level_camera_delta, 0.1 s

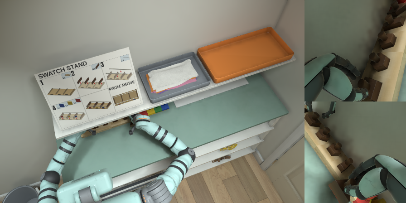R -172 1364 712, -7 99 11, -52 -13 84, 12, tips 13 27 105, 18 52 105, 3 51 106. L -415 1381 715, -1 99 12, -18 12 -98, 29, tips 13 -18 104, 17 -60 105, 4 -60 105. Base. Camera 1449, -3 85 53, 100 4 0

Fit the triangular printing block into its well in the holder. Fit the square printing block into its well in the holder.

R494500499498498499488t500512497i500494498m501495498 L498488491500498499501t500500500m500500500 B500500500
